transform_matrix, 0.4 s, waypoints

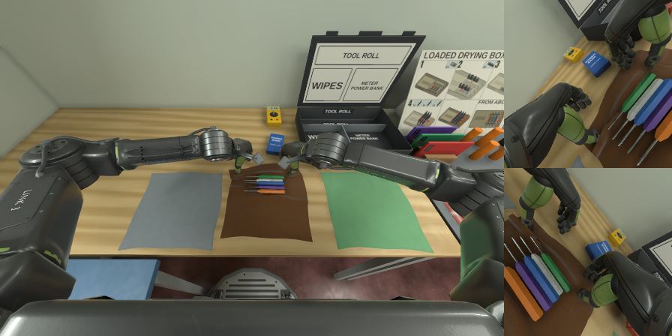R 478 -123 15, 3 1 -100, 93 37 3, 24, tips 15 27 124, 21 67 125, 4 67 125, -13 62 122, -28 64 110. L 491 29 16, 3 -2 -100, -93 37 -4, 54, tips 15 -9 125, 21 -78 126, 4 -78 125, -13 -79 122, -28 -80 109. Base. Head 0 52. Camera 97 -1 504, 61 0 -79, 0 -100 0
right matrix: -0.366 0.930 0.026 0.478 0.931 0.366 0.009 -0.123 -0.001 0.027 -1.000 0.015; gripper: 0.024; thumb: 0.015 0.027 0.124; index: 0.021 0.067 0.125; middle: 0.004 0.067 0.125; ring: -0.013 0.062 0.122; little: -0.028 0.064 0.110
left matrix: -0.375 -0.926 0.034 0.491 -0.927 0.375 -0.020 0.029 0.006 -0.039 -0.999 0.016; gripper: 0.054; thumb: 0.015 -0.009 0.125; index: 0.021 -0.078 0.126; middle: 0.004 -0.078 0.125; ring: -0.013 -0.079 0.122; little: -0.028 -0.080 0.109
base: 0.000 0.000 0.000
head: 0.002 0.909

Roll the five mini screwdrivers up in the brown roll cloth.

right matrix: -0.366 0.930 0.027 0.478 0.931 0.365 0.009 -0.123 -0.002 0.029 -1.000 0.014; gripper: 0.055; thumb: 0.015 0.007 0.123; index: 0.021 0.078 0.125; middle: 0.004 0.078 0.125; ring: -0.013 0.079 0.122; little: -0.028 0.080 0.110
left matrix: -0.375 -0.926 0.037 0.492 -0.927 0.374 -0.021 0.029 0.006 -0.042 -0.999 0.015; gripper: 0.050; thumb: 0.015 -0.014 0.125; little: -0.028 -0.081 0.109
